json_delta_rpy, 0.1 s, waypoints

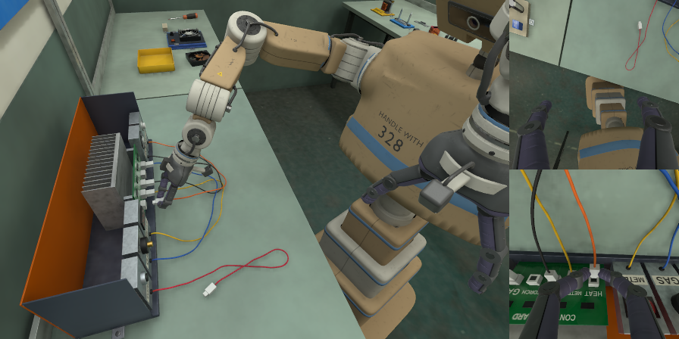R 591 -348 71, 49 -17 -85, 33 94 1, 9, tips 0 -13 146, 0 13 146. L 390 125 353, 0 0 -100, 0 -100 0, 126, tips 0 75 146, 0 -74 147. Base. Camera 672 146 646, -43 -55 -71, -81 59 4

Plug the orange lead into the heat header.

{"right": {"position": {"x": 21.3, "y": -8.0, "z": 0.0}, "rotation": {"roll": -1.1, "pitch": -0.5, "yaw": -0.5}, "grip": 0.00, "thumb": {"thumb_x": 0.0, "thumb_y": 12.7, "thumb_z": -5.4}, "index": {"index_x": 0.0, "index_y": -20.2, "index_z": -9.2}}, "left": {"position": {"x": 0.4, "y": -0.5, "z": 0.2}, "rotation": {"roll": -0.1, "pitch": 0.0, "yaw": 0.0}}, "base": {"forward": -0.3, "left": 0.1, "turn_left": 0.0}}
